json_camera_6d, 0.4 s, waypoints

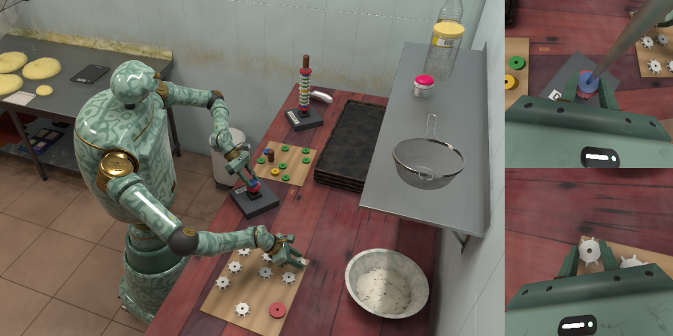R 172 338 1561, 74 48 47, 5 66 -75, 37. L 0 54 1756, 59 79 14, -59 55 -59, 35. Base. Camera 2120, -4 -75 -66
{"right": {"position": [0.172, 0.338, 1.561], "rotation": [0.671, -0.577, -0.465, 0.047, 0.660, -0.750], "gripper": 0.037}, "left": {"position": [0.000, 0.054, 1.756], "rotation": [0.544, -0.266, -0.796, -0.595, 0.547, -0.589], "gripper": 0.035}, "base": [0.000, 0.000, 0.000]}

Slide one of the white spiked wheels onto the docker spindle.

{"right": {"position": [0.172, 0.338, 1.561], "rotation": [0.672, -0.577, -0.465, 0.047, 0.659, -0.750], "gripper": 0.033}, "left": {"position": [0.000, 0.062, 1.764], "rotation": [0.544, -0.266, -0.796, -0.595, 0.547, -0.590], "gripper": 0.031}, "base": [0.000, 0.000, 0.000]}
